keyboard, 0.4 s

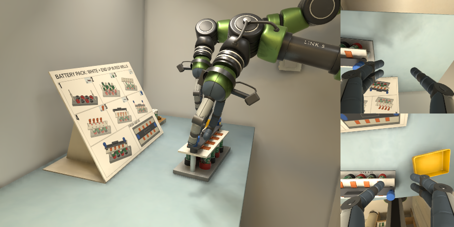R 110 198 920, 4 100 4, 32 -5 95, 55, tips 0 -37 146, 12 36 147, -12 36 147. L 69 193 566, -29 96 3, -38 -9 -92, 57, tips 0 37 146, 12 -36 147, -12 -36 147. Base. Camera 348, 1 25 97, 100 -4 0

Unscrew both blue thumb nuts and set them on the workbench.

R> a22 f12 s13 k1 e28 x18 thumb 0 7 -2 index 0 -6 -1 middle 0 -6 -1 L> d46 f13 w61 k10 e40 l6 x20 thumb 0 -9 -2 index 0 7 -1 middle 0 7 -1
